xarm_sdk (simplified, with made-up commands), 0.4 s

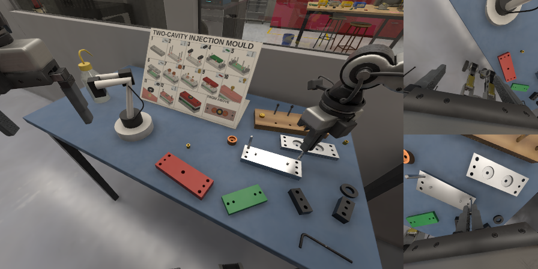R 375 -305 933, 0 0 -100, 25 -97 0, 6. L 350 250 1071, 0 0 -100, 20 -98 0, 110. Base. Camera 121 -5 1253, 70 -5 -71, -6 -100 0
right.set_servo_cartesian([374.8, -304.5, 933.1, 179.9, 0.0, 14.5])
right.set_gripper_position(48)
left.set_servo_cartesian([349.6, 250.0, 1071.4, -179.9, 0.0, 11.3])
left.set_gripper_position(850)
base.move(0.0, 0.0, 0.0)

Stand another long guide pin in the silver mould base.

right.set_servo_cartesian([373.5, -305.2, 916.2, 179.9, 0.0, 14.5])
right.set_gripper_position(2)
base.move(-0.1, 0.0, 0.0)
